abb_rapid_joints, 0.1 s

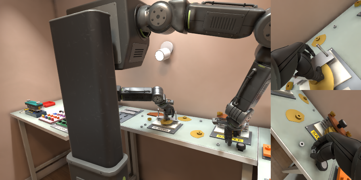R joints 1 83 -74 101 -58 -23 137, 259 -426 24, 0 0 -100, 99 12 0, 8, tips 12 30 104, 20 51 105, 5 49 105, -8 35 49, -18 34 44. L joints 21 0 -70 78 -12 -65 70, 404 -124 38, -1 -9 -100, -99 13 0, 23, tips 14 -15 90, 14 -64 93, 5 -37 55, -8 -35 49, -19 -34 44. Torso joints 882. Base. Camera -497 -403 425, 85 48 -20, 47 -88 -8
T_ROB_R: MoveAbsJ [1.0,82.6,-74.1,100.9,-58.2,-23.4,136.8], vmax, fine, tool0;
T_ROB_R: g_MoveTo 7.5;
T_ROB_R: Set_thumb [12.4,29.6,104.5];
T_ROB_R: Set_index [20.0,50.6,105.2];
T_ROB_R: Set_middle [5.4,48.8,105.1];
T_ROB_R: Set_ring [-8.2,35.0,48.7];
T_ROB_R: Set_little [-18.1,34.4,43.8];
T_ROB_L: MoveAbsJ [21.0,-0.1,-69.8,78.3,-12.4,-65.0,69.7], vmax, fine, tool0;
T_ROB_L: g_MoveTo 23.2;
T_ROB_L: Set_thumb [13.7,-14.8,90.3];
T_ROB_L: Set_index [13.9,-63.7,92.6];
T_ROB_L: Set_middle [5.1,-37.3,55.1];
T_ROB_L: Set_ring [-8.0,-35.1,48.7];
T_ROB_L: Set_little [-18.8,-34.3,44.4];
Set_torso [882.4];
Set_base [0.0,0.0,0.0];

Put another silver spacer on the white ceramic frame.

T_ROB_R: MoveAbsJ [5.0,84.8,-74.1,111.0,-38.9,-25.7,116.8], vmax, fine, tool0;
T_ROB_R: g_MoveTo 0.0;
T_ROB_R: Set_thumb [12.6,36.4,102.4];
T_ROB_R: Set_index [19.4,47.4,104.2];
T_ROB_R: Set_middle [5.2,45.1,103.4];
T_ROB_R: Set_ring [-8.3,35.2,48.5];
T_ROB_R: Set_little [-17.9,34.6,43.7];
T_ROB_L: MoveAbsJ [21.1,0.1,-69.7,79.6,-12.1,-66.1,69.3], vmax, fine, tool0;
T_ROB_L: g_MoveTo 26.1;
T_ROB_L: Set_thumb [12.7,-12.2,90.3];
T_ROB_L: Set_index [13.9,-66.3,92.0];
T_ROB_L: Set_ring [-8.0,-35.1,47.9];
T_ROB_L: Set_little [-18.0,-34.3,43.6];
